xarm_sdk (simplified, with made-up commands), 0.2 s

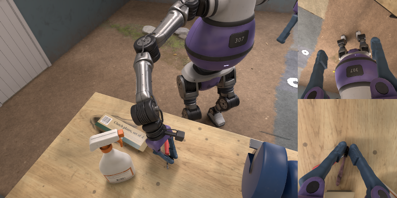R 620 -584 46, 40 25 -88, 52 -86 -1, 7. L 444 -24 282, 0 0 -100, 0 -100 0, 100. Camera 872 -696 666, -65 15 -74, 31 95 -9
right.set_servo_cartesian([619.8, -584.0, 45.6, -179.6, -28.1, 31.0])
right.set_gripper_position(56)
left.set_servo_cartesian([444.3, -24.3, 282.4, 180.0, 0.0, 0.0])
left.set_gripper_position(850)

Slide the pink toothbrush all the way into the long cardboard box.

right.set_servo_cartesian([619.9, -584.8, 45.1, -180.0, -28.0, 31.2])
right.set_gripper_position(40)
left.set_servo_cartesian([444.3, -24.4, 282.4, 180.0, 0.1, 0.0])
